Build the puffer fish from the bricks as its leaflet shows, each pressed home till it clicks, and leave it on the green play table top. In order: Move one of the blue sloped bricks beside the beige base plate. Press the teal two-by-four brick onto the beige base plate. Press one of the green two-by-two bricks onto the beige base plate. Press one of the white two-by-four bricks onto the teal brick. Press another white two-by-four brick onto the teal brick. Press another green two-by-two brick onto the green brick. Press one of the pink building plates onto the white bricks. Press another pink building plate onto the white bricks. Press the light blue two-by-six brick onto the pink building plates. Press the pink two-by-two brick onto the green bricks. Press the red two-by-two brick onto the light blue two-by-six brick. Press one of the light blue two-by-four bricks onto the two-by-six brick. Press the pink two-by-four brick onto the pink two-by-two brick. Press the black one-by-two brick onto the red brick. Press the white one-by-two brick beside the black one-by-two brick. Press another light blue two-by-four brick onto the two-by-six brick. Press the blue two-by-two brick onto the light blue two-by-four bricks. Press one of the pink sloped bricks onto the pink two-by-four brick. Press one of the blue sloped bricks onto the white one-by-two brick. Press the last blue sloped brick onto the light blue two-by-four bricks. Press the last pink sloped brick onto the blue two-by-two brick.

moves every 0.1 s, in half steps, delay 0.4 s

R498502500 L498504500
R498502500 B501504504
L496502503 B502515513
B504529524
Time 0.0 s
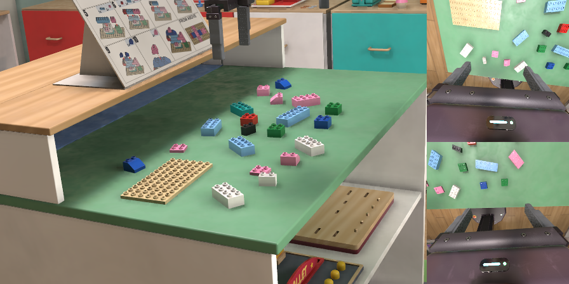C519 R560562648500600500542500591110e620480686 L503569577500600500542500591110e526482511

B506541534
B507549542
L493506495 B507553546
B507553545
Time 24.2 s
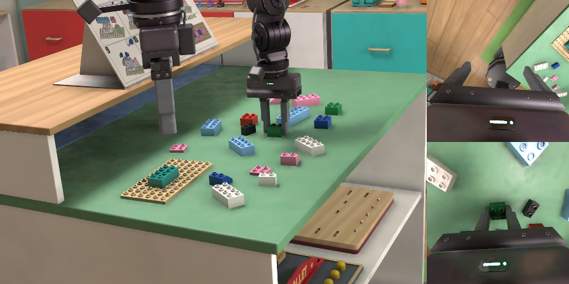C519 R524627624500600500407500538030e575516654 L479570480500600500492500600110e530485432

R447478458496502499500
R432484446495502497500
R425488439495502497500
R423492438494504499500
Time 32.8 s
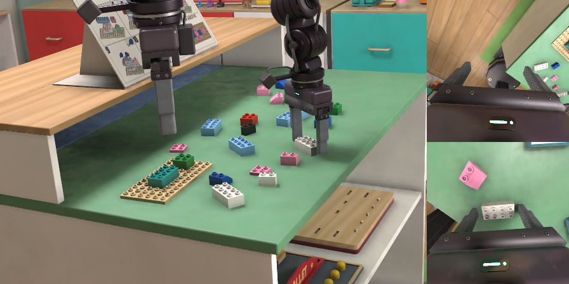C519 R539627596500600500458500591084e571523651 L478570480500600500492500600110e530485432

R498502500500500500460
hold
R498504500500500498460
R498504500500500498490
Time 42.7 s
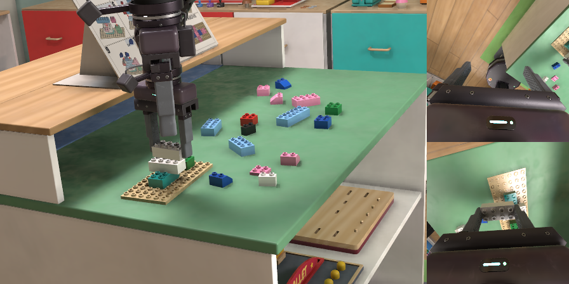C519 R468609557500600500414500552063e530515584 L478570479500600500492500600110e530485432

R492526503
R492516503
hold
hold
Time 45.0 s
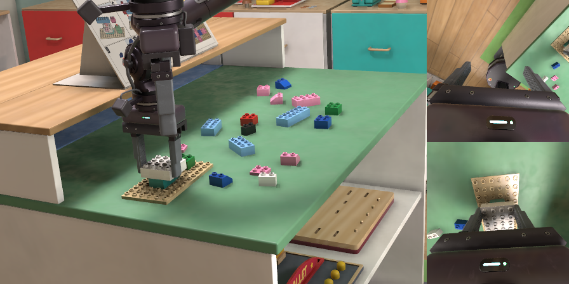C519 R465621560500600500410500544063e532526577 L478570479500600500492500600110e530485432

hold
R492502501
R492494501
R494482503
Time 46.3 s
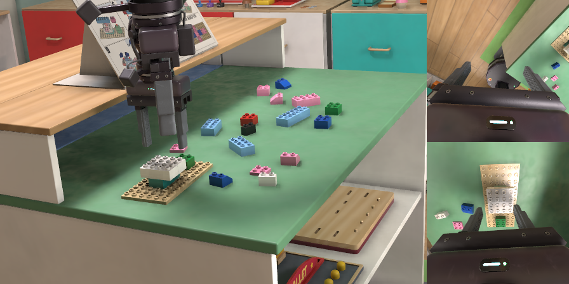C519 R471607567501600499406502533052e532510599 L478570479500600501492499600110e530485432

R578514579493464493500e554490595
R578512579493464493500e559498590
R576512579493464493500e564504585
R573512577491464493500e567504576
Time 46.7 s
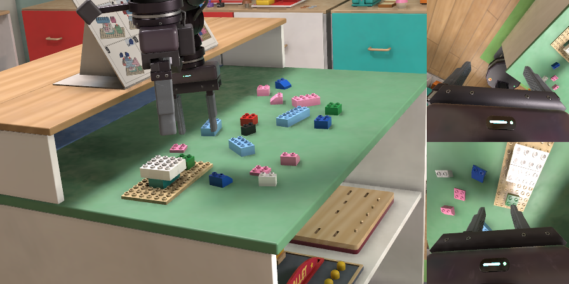C519 R488609583507600496401508507052e540504620 L478570479500600501492499600110e530485432

R575512577491464493500e572508571
R576512579491464495500e575506563
R576512579491464495500e576502555
R575512577491466495500e579510550
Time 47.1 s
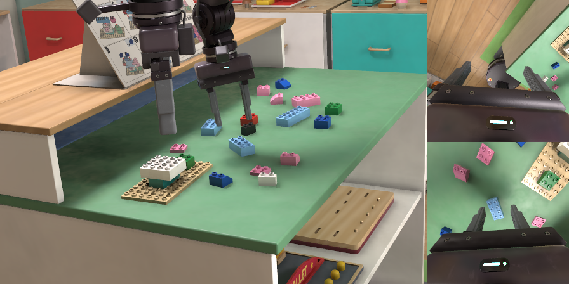C519 R506611601513599493403511478052e553506638 L479570479500600500492500600110e530485432

R575512577489466496500e582514545
R576512579489464496500e581504539
R573510577489464496500
R573512575489466496500
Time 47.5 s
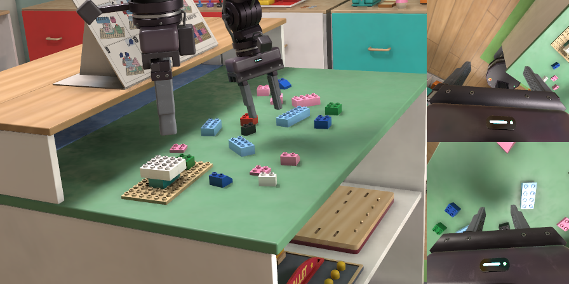C519 R523612618518598491413512452052e569507650 L479570480500600500492500600110e530485432

R575512577487466496500e585522525
R573512575487468496500e580522519
R570514572489470498500
R556518558491474497500
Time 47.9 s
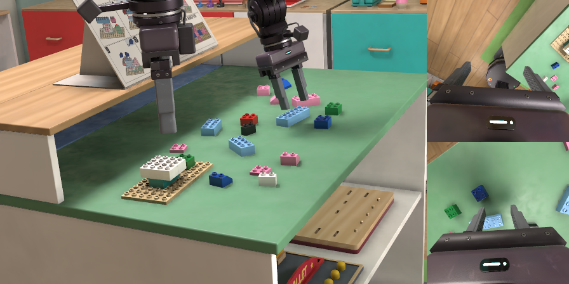C519 R543615638525596487432508427052e584509657 L479570480500600500492500600110e530485432

R539522542493482497500
R522520525496490499500
R508516511
R500510502500498500500
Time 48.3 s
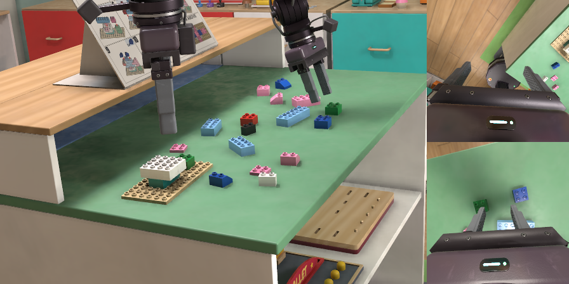C519 R557617652529595485449502414052e597512659 L479570480500600500492500600110e530485432

R498504500
hold
hold
hold
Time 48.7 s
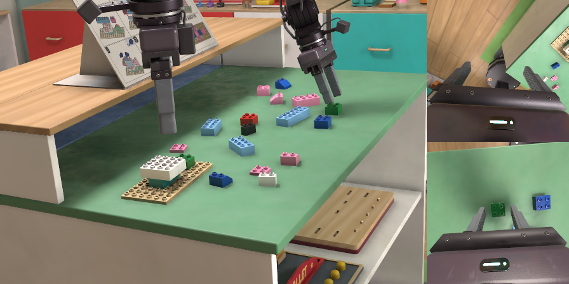C519 R562620657530594484455500411052e597513660 L479570480500600500492500600110e530485432

hold
R496502499
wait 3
R498518498
R500534498e504514501
R500532498e508518501
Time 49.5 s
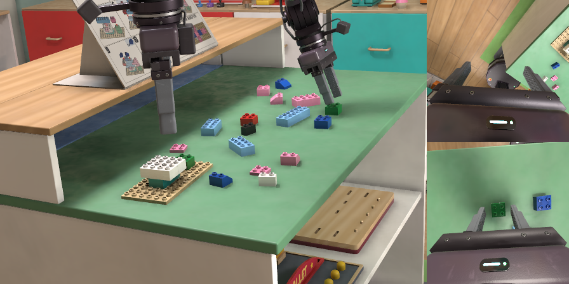C519 R562620656530594484455500411052e597513660 L479570480500600500492500600110e530485432

R498522498500500500460
R498512500500500500460
R498504500500500500460
hold
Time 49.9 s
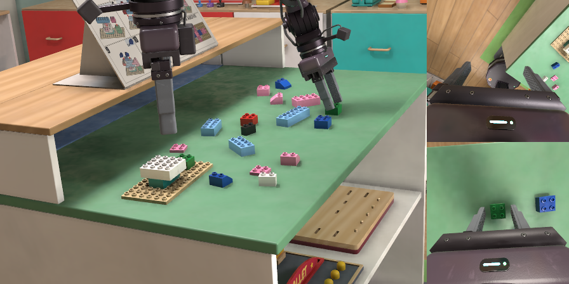C519 R562625656531594484455500411052e596516659 L479570480500600500492500600110e530485432

R498502498500500500460
R498502498500500500468
hold
R496494499
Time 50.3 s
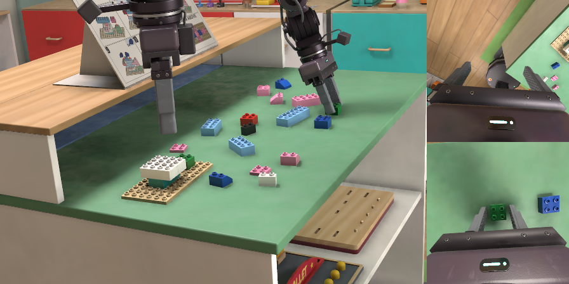C519 R562626656530594484455500411031e595516659 L479570480500600500492500600110e530485432

R493482497502502500500
R482474487502508500500
R467472473502514502500
R448474456503524506500
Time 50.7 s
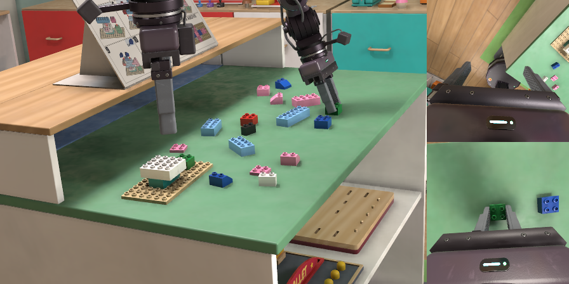C519 R562626656530594484455499411030e596516659 L479570480500600500492500600110e530485432

R432482442503534508500
R420488434503540508500
R417492428503542506500
R415494427501542506500
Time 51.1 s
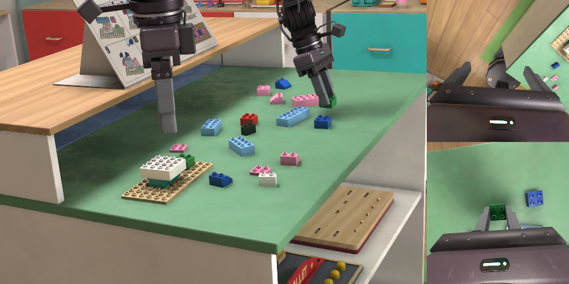C519 R555619650526595483445500416030e596515659 L479570480500600500492500600110e530485432

R415496429499542508500
R415496429499544508500
R415494429497544507500e470496491
R415494429495544505500
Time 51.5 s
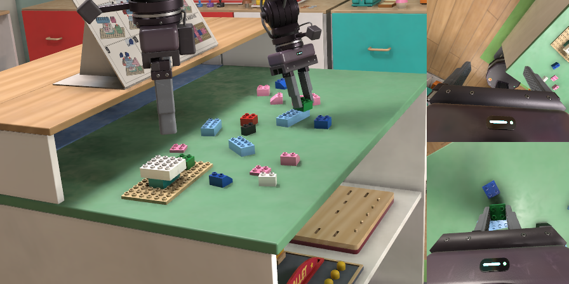C519 R537616635515597479422498438030e588515658 L478570480500600500492500600110e530485432

R413494429495544505500
R415496429495544505500
R415494429493544505500
R415494429491542506500
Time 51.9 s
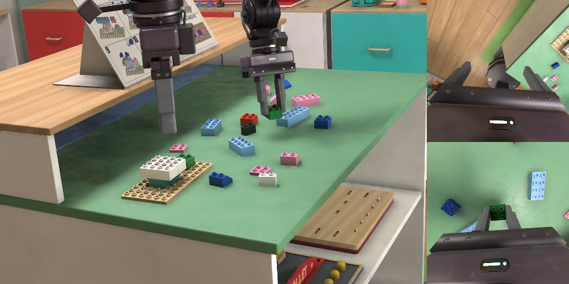C519 R518615619502596474406493467030e579515655 L479570480500600500492500600110e530485432

R415494429488542504500
R415494429488542502500e461510474
R418494430488542502500e461510472
R425502437488538502500e467516473
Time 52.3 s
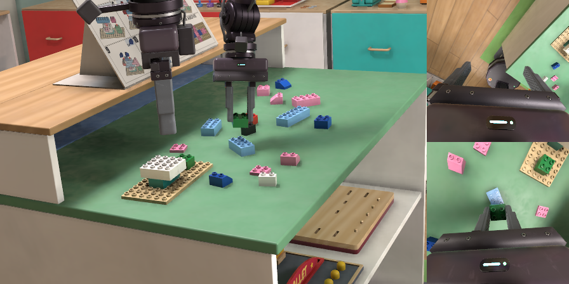C519 R498613600488594469401489505030e568519650 L479570480500600500492500600110e530485432

R435510448488532502500
R453522463490522502500
R470528477494512503500
R486528490498506502500
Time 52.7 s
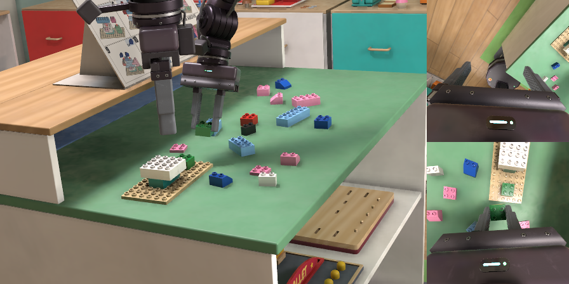C519 R482611587478592466406489533030e558523642 L478570479500600500492500600110e530485432

R496522499
R498514502
hold
hold
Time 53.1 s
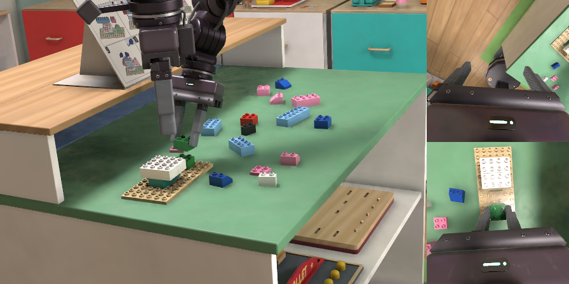C519 R475616581473590465411490544030e554527638 L478570479500600500492500600110e530485432

hold
hold
hold
R498504502
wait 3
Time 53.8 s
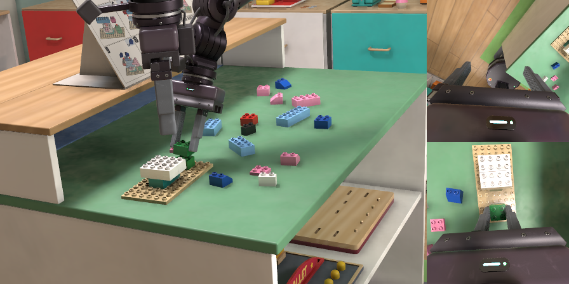C519 R475617581473590465411490544030e554528637 L479570479500600500492500600110e530485432

R498510500
R500514500
R498510498
R495504497
R494506499500498498500
R492506503501500494500
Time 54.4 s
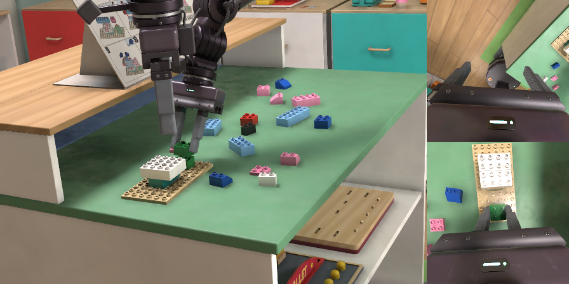C519 R475619581473590465411490544030e554529637 L479570479500600500492500600110e530485432

R494508501503500491500
R494508499504500489500
R496508499506500487500
R498510500506500485500
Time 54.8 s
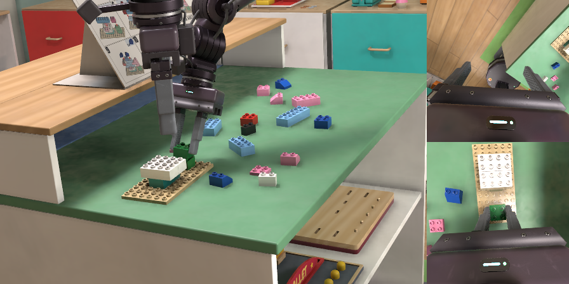C519 R475619581475590465410492544030e552528636 L479570479500600500492500600110e530485432

R498516500502500489500
R498524502501500496500
R498524502
R498520502
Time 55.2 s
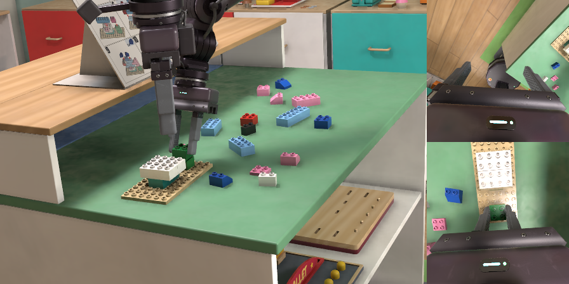C519 R474619581483593469410498543030e547527630 L479570479500600500492500600110e530485432

hold
hold
R498514502500500498510
R498506502
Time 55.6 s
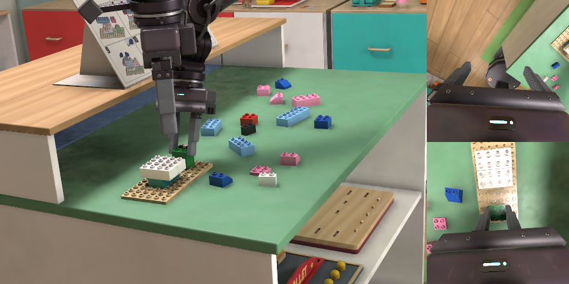C519 R474620581485594469410500543030e546528629 L479570479499600500492500600110e530485432

hold
hold
hold
R498500500
R498490500
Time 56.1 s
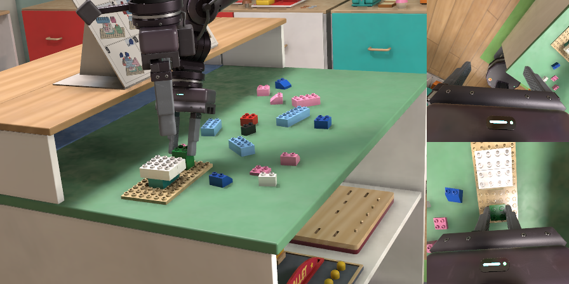C519 R474620581485594469410500543040e546528629 L478570479500600500492500600110e530485432

R496480501
R497466505500504500500
R495454509502510498511
R493460521503524493500e505470515
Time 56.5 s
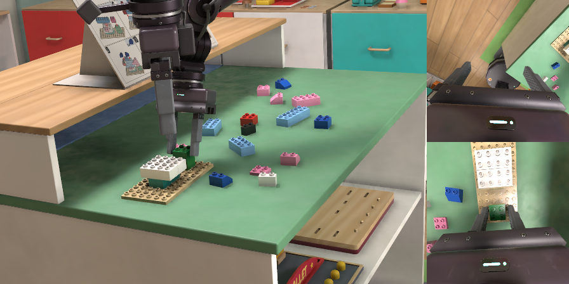C519 R475619581485594469410500543040e546527630 L479570479500600500492500600110e530485432

R489476534504540489500
R486502549506558487500
R484522561508572487500
R482534566508580489500
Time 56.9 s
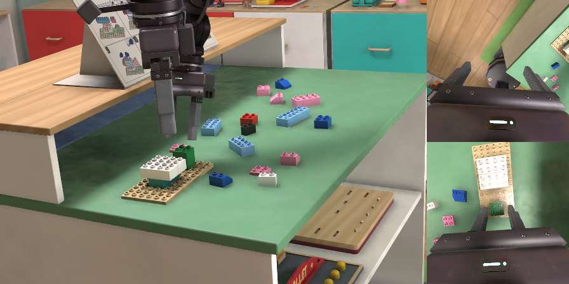C519 R474610583484595472415501552040e547522632 L479570479500600500492500600110e530485432

R483536568507584491500
R485538567505582495500
R484538563506578499500e504518501
R486536551506564501500e500510498
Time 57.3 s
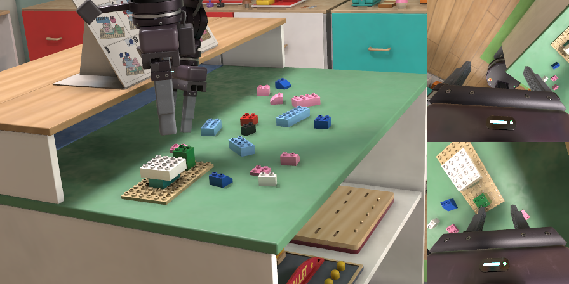C519 R471612595482597486453504588051e547525631 L478570479500600500492500600110e530485432

R488534536504546501500e504512499
R494530523502528502500
R496522511500512500500
R496512503500504500500
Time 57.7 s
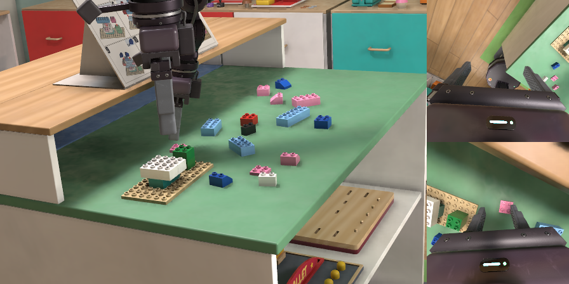C519 R468620609480598501510501600051e547529629 L479570480500600500492500600110e530485432

R496506501
hold
hold
hold
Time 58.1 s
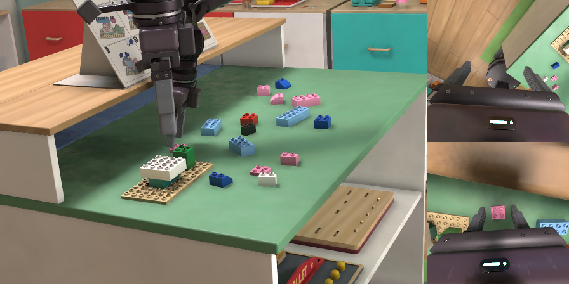C519 R468624612480598505523500597051e546532628 L479570479500600500492500600110e530485432

hold
R496516501
R496526501
R496524501
R496516501
R498512500
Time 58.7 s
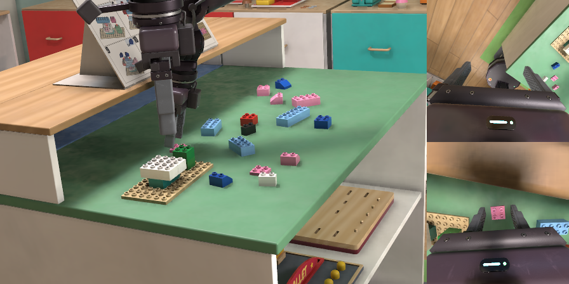C519 R468625612480598505523500597051e546532628 L479570479500600500492500600110e530485432

hold
hold
R496506503500500500460
R496506503500500500460
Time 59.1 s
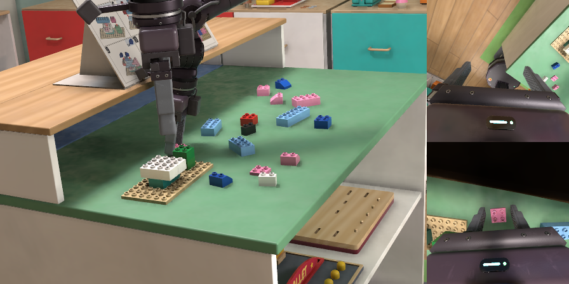C519 R468628612480598505523500597051e546534626 L478570479500600500492500600110e530485432

R496506503500500500460
R496506501500500500460
R496506503500502500469
hold
R496504503
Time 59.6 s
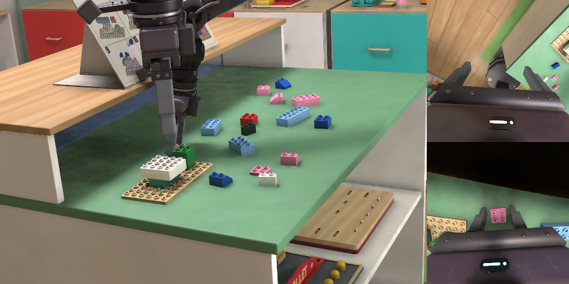C519 R468628612480598505523500597031e546534626 L479570479500600500492500600110e530485432

R496496501
R495484497
R493472485498502500500
R489464469498504502500
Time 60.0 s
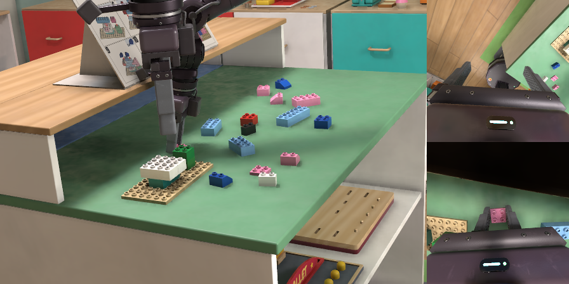C519 R468628612480598505524500597031e546534626 L479570479500600500492500600110e530485432

R483462448499508504500
R480464428497510505500
R476470415497512507500e482490477
R475474409497512507500e479488469
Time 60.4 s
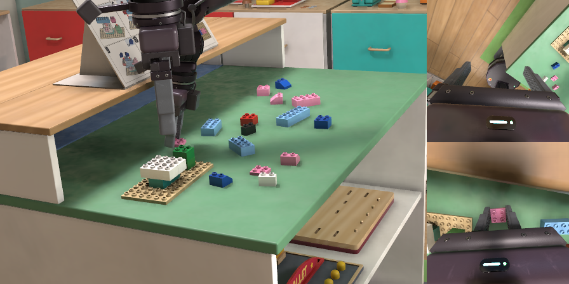C519 R467621608479598505526501597031e546532627 L479570480500600500492500600110e530485432

R475474409497512509500
R475476411495512509500
R479486420495510507500
R481498432497508505500
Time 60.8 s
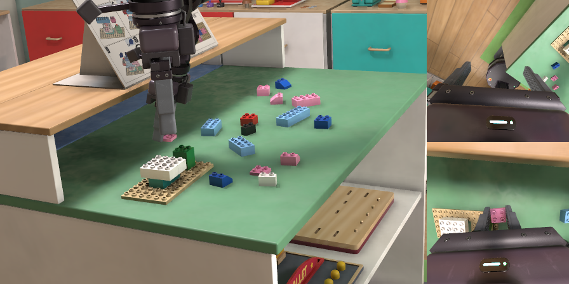C519 R462613588474596505535505594031e541530621 L478570479500600500492500600110e530485432

R484514454499506504500
R490524473498504502500
R494526491
R498522498
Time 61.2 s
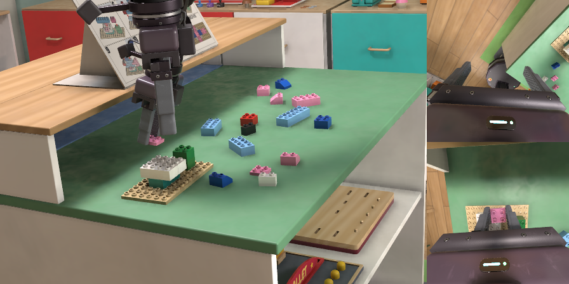C519 R458609572470595504541509591031e537530610 L479570479500600500492500600110e530485432

R498514500
hold
hold
R498508502500502500500
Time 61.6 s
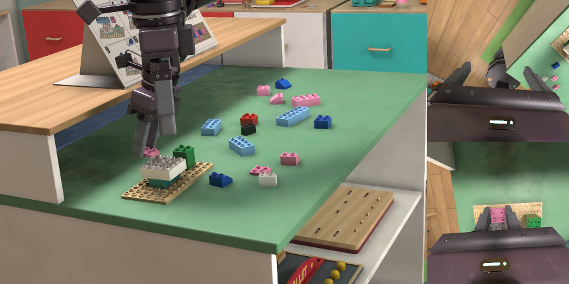C519 R457614568469595504543510590031e536533607 L478570479500600500492500600110e530485432

R499512504
R495512505
R492506503
R494504499500500498500
R493506497501500496500
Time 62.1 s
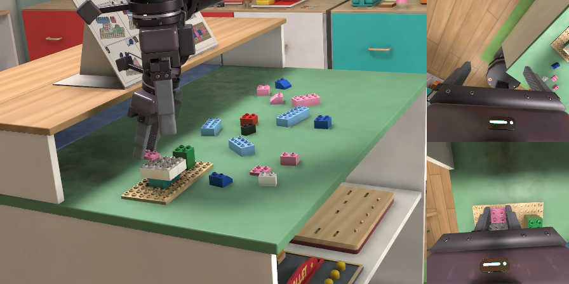C519 R457615568468595505543510590031e536533607 L479570479500600500492500600110e530485432

R494508499503500493500
R494508501504500489500
R494510501504500485500
R496510501505500483500
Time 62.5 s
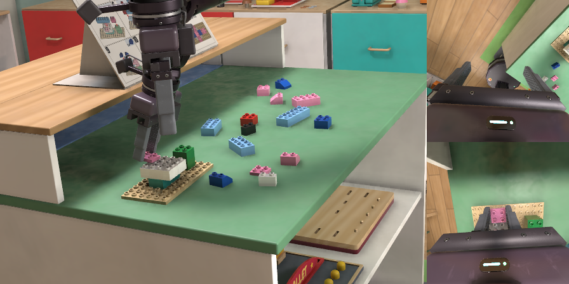C519 R457615568470595505543509590031e535533604 L478570479500600500492500600110e530485432

R498514500
R496516501
R496514503
hold
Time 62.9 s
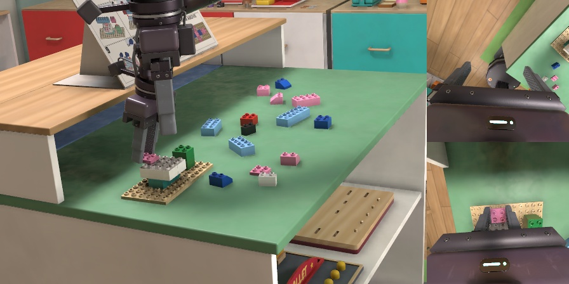C519 R456616568480598508544501590031e533531592 L479570479500600500492500600110e530485432

hold
hold
R496508503500500498510
R496506503500500498509
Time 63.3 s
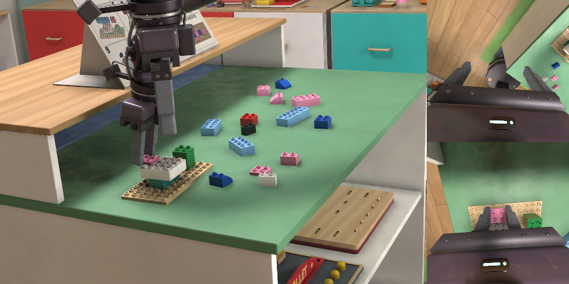C519 R457617568481598509544500590031e533532591 L479570479500600500492500600110e530485432

R494504503
hold
hold
hold
R496494501
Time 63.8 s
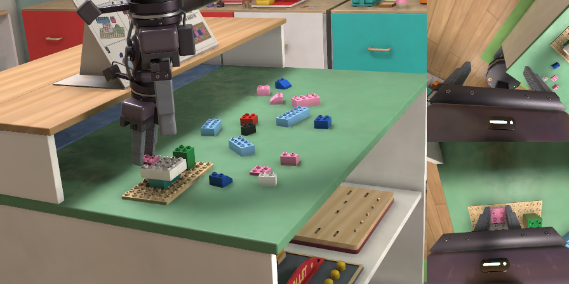C519 R457617568482598509544500590033e532531590 L478570479500600500492500600110e530485432

R496484501
R502472502500496500500
R512468502502488498489
R531476505503472493500e505478558
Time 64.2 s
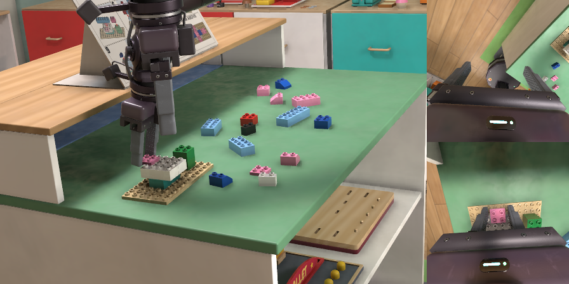C519 R457616568482598509544500590040e532531591 L478570479500600500492500600110e530485432

R551490504505456491500e509480567
R572508505506444487500e516480572
R584522505506432485500e517474568
R592532505504426485500e521480567
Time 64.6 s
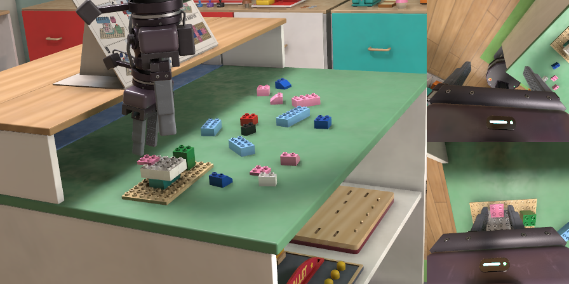C519 R459609568482598509537499593040e533527599 L478570479500600501492499600110e530485432

R592532505504426485500e524490561
R594532503502426486500e525496555
R592530503500426486500e524496549
R588530504500428488500e526496546
